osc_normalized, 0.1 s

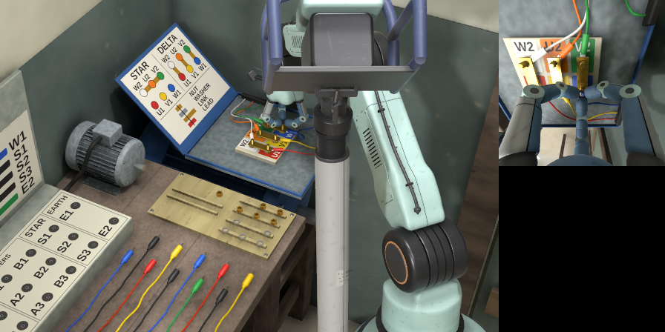R 585 1 38, 2 1 -100, 19 -98 -1, 10, tips 0 -12 133, 12 7 133, -11 6 132. Base. Camera -847 685 1344, 68 -28 -67, -37 -93 2

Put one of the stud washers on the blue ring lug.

[0.000, -0.001, -0.013, 0.000, 0.000, 0.000, 1.00, 0.000, 0.000, 0.000, 0.000, 0.000, 0.000, 0.000, 0.000, 0.000, 0.000, 0.000, 0.000]
